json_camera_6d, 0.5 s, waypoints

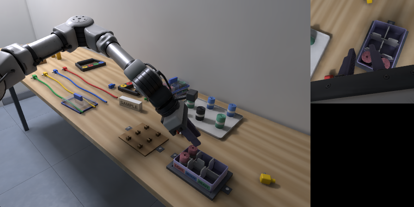R 122 103 632, 64 71 29, -17 50 -85, 31. Base. Camera 499, 1 -86 -51
{"arm": {"position": [0.122, 0.103, 0.632], "rotation": [0.749, -0.495, -0.440, -0.171, 0.497, -0.851], "gripper": 0.031}, "base": [0.000, 0.000, 0.000]}

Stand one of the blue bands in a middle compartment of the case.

{"arm": {"position": [0.238, 0.024, 0.754], "rotation": [0.747, -0.619, -0.241, 0.142, 0.504, -0.852], "gripper": 0.047}, "base": [0.000, 0.000, 0.000]}
